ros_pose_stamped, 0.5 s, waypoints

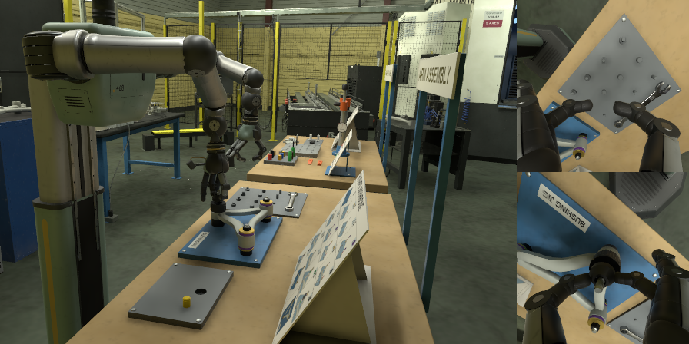R 379 91 92, 12 -13 -98, -70 69 -18, 28, tips 0 -25 129, 23 78 145, 0 22 130, -23 89 140. L 372 413 149, -1 0 -100, 72 70 -1, 27, tips 0 23 129, 23 -101 131, 0 -21 130, -23 -102 129. Base. Camera 857 -1073 499, -28 93 -24, 96 29 3
right_pose: {position: {x: 0.3792, y: 0.0906, z: 0.0922}, orientation: {x: -0.385, y: 0.919, z: -0.085, w: 0.029}}
right_gripper: {position: 0.0284}
right_thumb: {thumb_x: 0.0000, thumb_y: -0.0246, thumb_z: 0.1290}
right_index: {index_x: 0.0230, index_y: 0.0779, index_z: 0.1449}
right_middle: {middle_x: 0.0000, middle_y: 0.0215, middle_z: 0.1298}
right_ring: {ring_x: -0.0230, ring_y: 0.0886, ring_z: 0.1403}
left_pose: {position: {x: 0.3720, y: 0.4129, z: 0.1488}, orientation: {x: -0.390, y: -0.921, z: 0.000, w: 0.006}}
left_gripper: {position: 0.0269}
left_thumb: {thumb_x: 0.0000, thumb_y: 0.0233, thumb_z: 0.1286}
left_index: {index_x: 0.0230, index_y: -0.1006, index_z: 0.1310}
left_middle: {middle_x: 0.0000, middle_y: -0.0213, middle_z: 0.1305}
left_ring: {ring_x: -0.0230, ring_y: -0.1022, ring_z: 0.1293}
base: {forward: 0.0000, left: 0.0000, turn_left: 0.000}

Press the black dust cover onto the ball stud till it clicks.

right_pose: {position: {x: 0.3790, y: 0.0909, z: 0.0905}, orientation: {x: -0.385, y: 0.918, z: -0.085, w: 0.030}}
right_gripper: {position: 0.0135}
right_thumb: {thumb_x: 0.0000, thumb_y: -0.0162, thumb_z: 0.1248}
right_index: {index_x: 0.0230, index_y: 0.0775, index_z: 0.1450}
right_middle: {middle_x: 0.0000, middle_y: 0.0111, middle_z: 0.1263}
right_ring: {ring_x: -0.0230, ring_y: 0.0885, ring_z: 0.1403}
left_pose: {position: {x: 0.3717, y: 0.4134, z: 0.1486}, orientation: {x: -0.389, y: -0.921, z: 0.001, w: 0.006}}
left_gripper: {position: 0.0266}
left_thumb: {thumb_x: 0.0000, thumb_y: 0.0227, thumb_z: 0.1286}
left_index: {index_x: 0.0230, index_y: -0.1035, index_z: 0.1290}
left_middle: {middle_x: 0.0000, middle_y: -0.0214, middle_z: 0.1303}
left_ring: {ring_x: -0.0230, ring_y: -0.1015, ring_z: 0.1299}
base: {forward: -0.0001, left: 0.0002, turn_left: 0.000}
